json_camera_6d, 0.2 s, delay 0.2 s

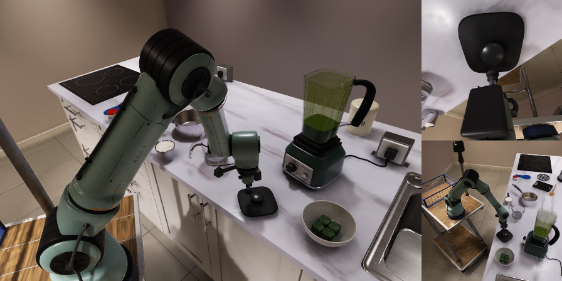R 127 173 867, 13 81 57, 29 53 -80, 0. Camera 711, -7 -81 -58
{"arm": {"position": [0.127, 0.173, 0.867], "rotation": [0.950, -0.266, 0.166, 0.287, 0.525, -0.801], "gripper": 0.000}}

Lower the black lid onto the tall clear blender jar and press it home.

{"arm": {"position": [0.118, 0.204, 0.886], "rotation": [0.946, -0.286, 0.150, 0.286, 0.525, -0.801], "gripper": 0.000}}
